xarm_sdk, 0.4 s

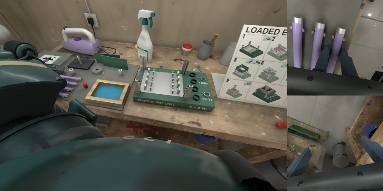R 290 -367 162, 1 -1 -100, 49 87 0, 110. L 142 575 21, 0 0 -100, -91 -41 0, 25. Base. Head 36 50. Camera 92 45 425, 52 38 -77, 59 -81 0
right.set_servo_cartesian([289.6, -366.5, 162.2, -179.8, 0.7, 150.9])
right.set_gripper_position(850)
left.set_servo_cartesian([142.0, 575.2, 21.0, -179.9, 0.0, -65.8])
left.set_gripper_position(190)
base.move(0.0, 0.0, 0.0)
head.move(36.0, 50.1)

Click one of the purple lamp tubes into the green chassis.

right.set_servo_cartesian([289.4, -366.8, 162.0, -179.8, 0.8, 150.9])
left.set_servo_cartesian([142.0, 575.2, 21.2, -179.9, 0.0, -65.8])
left.set_gripper_position(0)
base.move(-0.1, 0.1, 0.0)
head.move(35.8, 50.1)
